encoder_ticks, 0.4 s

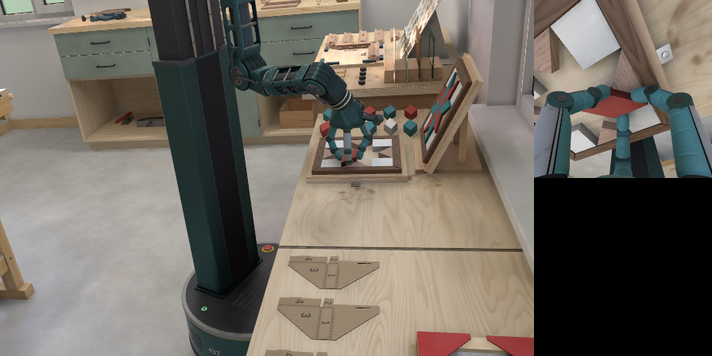R joints 13 -6 107 37 -83 115, 377 2 46, 0 1 -100, -60 -80 -1, 36, tips 0 -28 152, 18 11 149, -26 15 152. Torso joints 712. Base. Camera 964 -1175 635, -53 73 -43, 83 55 -11
2191,1976,3262,2467,1102,3361,36,0,-28,152,18,11,149,-26,15,152,712,0,0,2048

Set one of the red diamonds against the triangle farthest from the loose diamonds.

2192,1976,3262,2467,1102,3361,40,0,-31,151,20,12,149,-28,16,151,712,0,0,2048
